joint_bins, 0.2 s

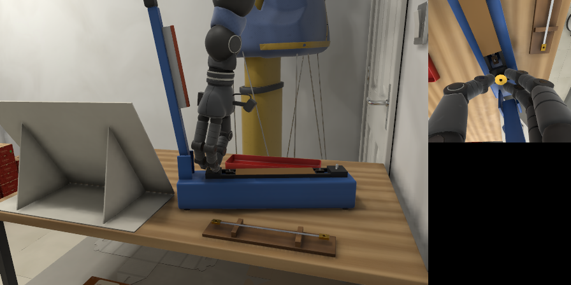R joints 33 103 -79 83 -53 12 157, 255 -1003 110, -13 -3 -99, 16 -99 1, 17, tips 0 -21 177, 15 19 178, -15 18 178. Torso joints 908. Base. Camera 693 -1597 356, -57 78 -27, 81 58 -4

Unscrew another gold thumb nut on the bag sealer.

122 131 130 133 135 123 89 0 128 133 126 128 124 126 128 124 126 128 128 128 128
